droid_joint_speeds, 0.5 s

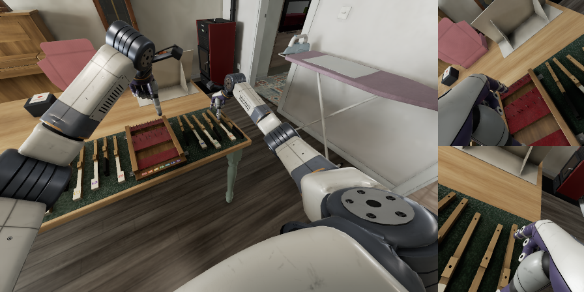R joints 58 32 -26 55 46 -71 13, 742 -365 830, -2 24 -97, 99 -15 -6, 72, tips 15 -12 123, 16 105 124, 7 43 74, -10 40 66, -21 39 60. L joints 84 -4 -56 69 36 -100 54, 646 -79 1014, 0 0 -100, -100 0 0, 72, tips 15 12 123, 16 -105 124, 6 -44 74, -10 -40 66, -21 -39 60. Torso joints 587. Base. Camera 120 -39 1299, 60 -34 -72, -49 -87 0

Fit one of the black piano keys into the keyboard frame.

[0.39, -0.19, -0.42, -0.36, -0.21, 0.11, 0.01, 0.26, 0.000, 0.000, 0.000, 0.000, 0.000, 0.000, 0.000, 0.000, 0.000, 0.000, 0.000, 0.000, 0.000, 0.000, 0.000, 0.00, 0.00, 0.00, 0.00, 0.00, 0.00, 0.00, 0.25, 0.000, 0.000, 0.000, 0.000, 0.000, 0.000, 0.000, 0.000, 0.000, 0.000, 0.000, 0.000, 0.000, 0.000, 0.000, 0.000, 0.000, 0.000, 0.000]
